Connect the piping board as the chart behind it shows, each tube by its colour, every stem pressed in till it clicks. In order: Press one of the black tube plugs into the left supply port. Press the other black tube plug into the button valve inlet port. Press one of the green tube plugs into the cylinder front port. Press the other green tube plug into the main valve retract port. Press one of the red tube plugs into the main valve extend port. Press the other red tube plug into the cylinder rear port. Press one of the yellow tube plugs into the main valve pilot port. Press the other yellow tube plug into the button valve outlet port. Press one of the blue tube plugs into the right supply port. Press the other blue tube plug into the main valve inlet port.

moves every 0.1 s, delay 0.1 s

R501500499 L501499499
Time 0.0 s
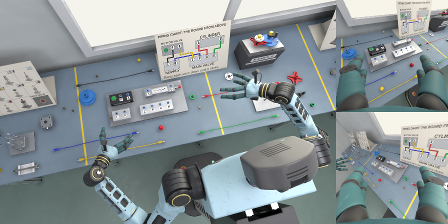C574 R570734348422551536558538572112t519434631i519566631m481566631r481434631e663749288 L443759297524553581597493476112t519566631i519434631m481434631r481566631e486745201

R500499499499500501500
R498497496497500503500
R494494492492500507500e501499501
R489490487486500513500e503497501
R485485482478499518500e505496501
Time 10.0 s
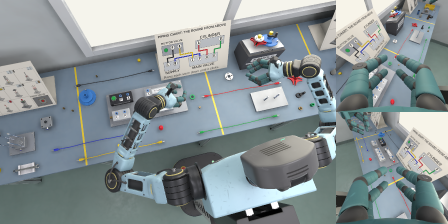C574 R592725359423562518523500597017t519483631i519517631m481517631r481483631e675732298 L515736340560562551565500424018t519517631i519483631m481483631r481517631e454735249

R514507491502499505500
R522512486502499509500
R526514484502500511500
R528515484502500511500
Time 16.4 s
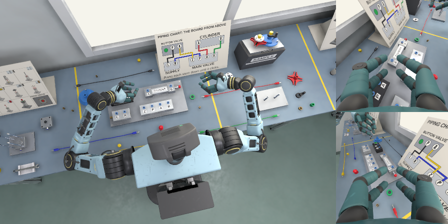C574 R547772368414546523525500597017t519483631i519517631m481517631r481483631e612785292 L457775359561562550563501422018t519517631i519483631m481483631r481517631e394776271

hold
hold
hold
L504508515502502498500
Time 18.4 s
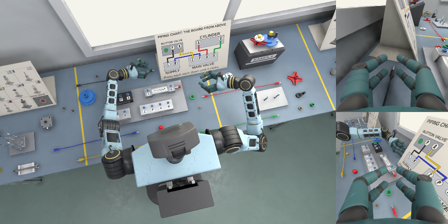C574 R547773369414546523525500597017t519483631i519517631m481517631r481483631e612785292 L472811408584534543546500411018t519517631i519483631m481483631r481517631e428782308

hold
hold
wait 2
L499498498
hold
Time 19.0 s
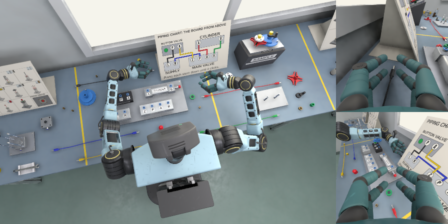C574 R547773369414546523525500597017t519483631i519517631m481517631r481483631e612785292 L472811408583534543546500411018t519517631i519483631m481483631r481517631e428783308

hold
hold
L499500499
L499502499
L499504499
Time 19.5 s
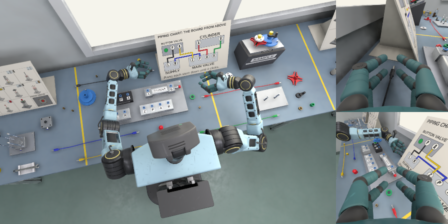C574 R547773369414546523525500597017t519483631i519517631m481517631r481483631e612785292 L472811408583534543546500411018t519517631i519483631m481483631r481517631e428783308

L499505499
L499506499
L499506499
L500506500
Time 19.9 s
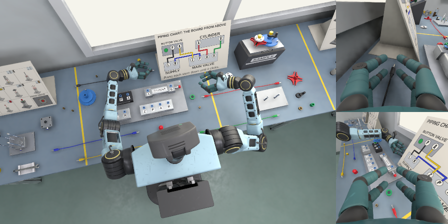C574 R547773369414546523525500597017t519483631i519517631m481517631r481483631e612785292 L471813408583534543546500411018t519517631i519483631m481483631r481517631e429782309

L499506500
L499506500
L499505499
L499503499
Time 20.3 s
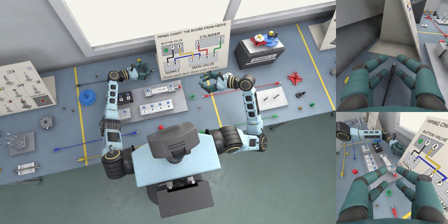C574 R547773369414546523525500597017t519483631i519517631m481517631r481483631e612785292 L471816409583534543546500411018t519517631i519483631m481483631r481517631e430782310

L499502499
L499502499
L500503498
L500504498
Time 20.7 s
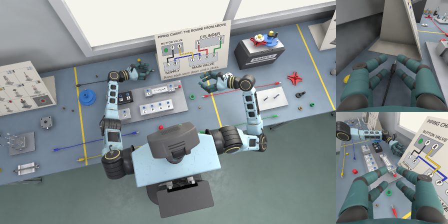C574 R547773369414546523525500597017t519483631i519517631m481517631r481483631e612785292 L471817409583534543546500411018t519517631i519483631m481483631r481517631e430782310

L500505498
L500505499
L500505499
L500505499
